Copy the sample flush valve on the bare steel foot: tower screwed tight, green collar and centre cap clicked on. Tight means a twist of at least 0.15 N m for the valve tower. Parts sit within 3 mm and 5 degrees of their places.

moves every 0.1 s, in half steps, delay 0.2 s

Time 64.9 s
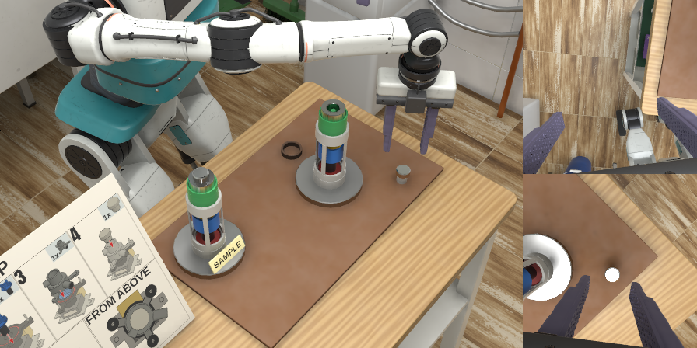C549 R559777504499600500599501490055e484707500 L551741585500600500454500411128e537693657

R500520500
R500504500
hold
hold
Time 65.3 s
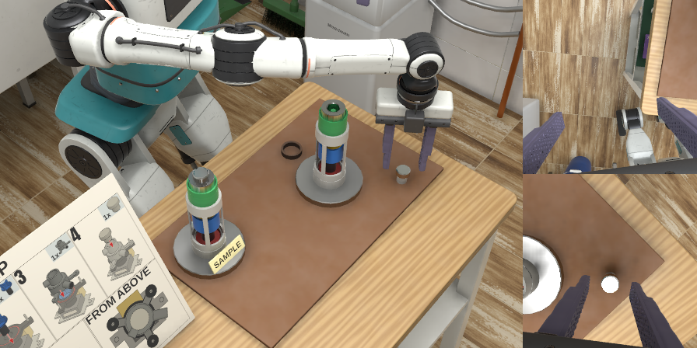C549 R560786504500600500599500490055e485713499 L551741585500600500454500411128e537693657

R501518497
R501532497
R502524499
R500508500
R500500500
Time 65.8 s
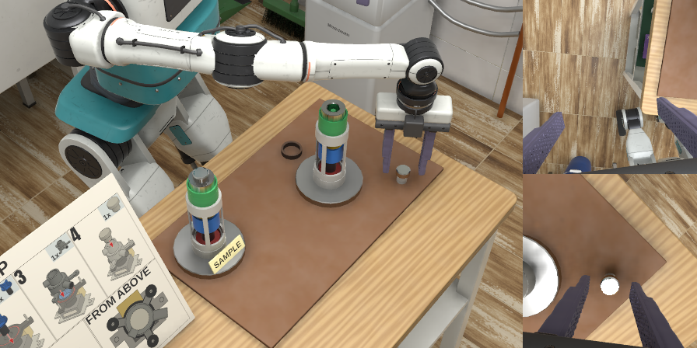C549 R560790504500600500599500490055e485715499 L551741585500600500454500411128e537693657

hold
R500500500500500500460
R500500500500500500460
R500500500500500500460
hold
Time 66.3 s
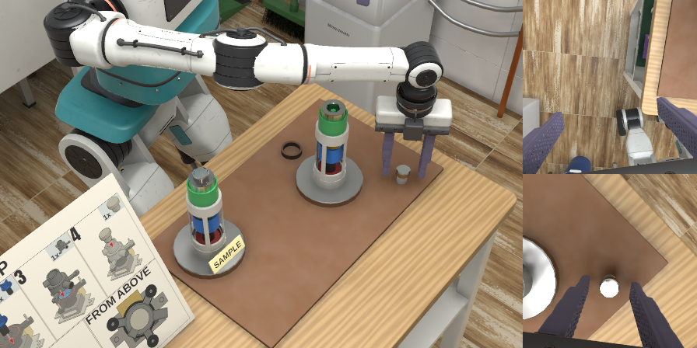C549 R560791504500600500599500490055e485715499 L551741585500600500454500411128e537693657

R500500500500500500460
R500500500500500500474
R500496500
R500474500
